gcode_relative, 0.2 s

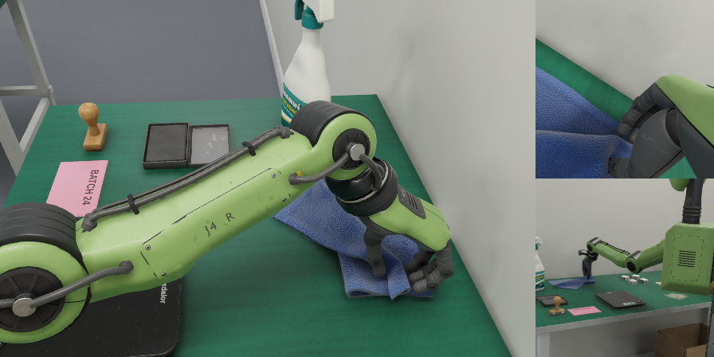R 625 -559 833, -6 -5 -100, 61 -79 0, 26, tips 15 26 124, 21 67 125, 4 67 125, -12 68 122. Camera 245 -650 1294, 58 46 -67, 63 -77 2

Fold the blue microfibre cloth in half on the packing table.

G91 G1 X2.1 Y17.3 Z23.8 A0.1 B0.0 C1.0 S35.5
M100 (thumb) 0.0 -2.0 0.0
M100 (index) 0.0 3.0 0.0
M100 (middle) 0.0 2.0 0.0
M100 (ring) 0.0 2.0 0.0
